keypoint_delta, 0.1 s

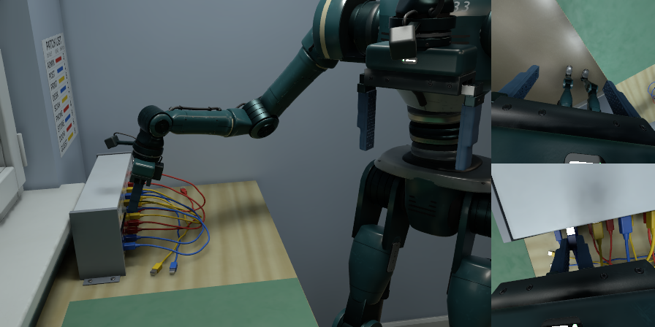R -282 476 1094, -33 94 -5, -15 1 99, 14. L 191 188 573, 0 100 0, -73 0 68, 110. Base. Camera 615, -1 33 94, 100 4 0

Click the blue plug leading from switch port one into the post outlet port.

R489500498498500514502500487 L500500500 B500500500
